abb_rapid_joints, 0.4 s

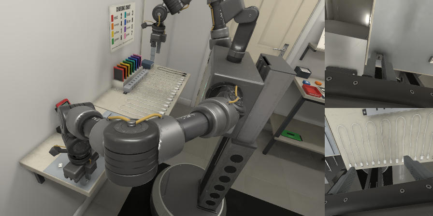R joints 162 12 -147 120 -30 47 -173, 421 -178 277, 0 0 -100, 0 -100 0, 110. L joints 112 59 -126 101 -72 8 -57, 479 467 17, 0 0 -100, -13 -99 0, 14. Torso joints 673. Base. Camera 208 790 645, 10 -80 -59, -97 -22 14
T_ROB_R: MoveAbsJ [161.6,11.9,-146.5,119.6,-29.5,46.9,-172.6], vmax, fine, tool0;
T_ROB_R: g_MoveTo 110.0;
T_ROB_L: MoveAbsJ [112.0,58.5,-125.8,101.4,-71.6,7.8,-57.1], vmax, fine, tool0;
T_ROB_L: g_MoveTo 14.4;
Set_torso [673.0];
Set_base [0.0,0.0,0.0];

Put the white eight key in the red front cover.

T_ROB_R: MoveAbsJ [161.7,12.0,-146.6,119.6,-29.5,46.9,-172.7], vmax, fine, tool0;
T_ROB_L: MoveAbsJ [114.6,53.8,-124.3,107.1,-72.8,9.6,-47.3], vmax, fine, tool0;
T_ROB_L: g_MoveTo 11.4;
Set_base [0.1,0.0,0.0];
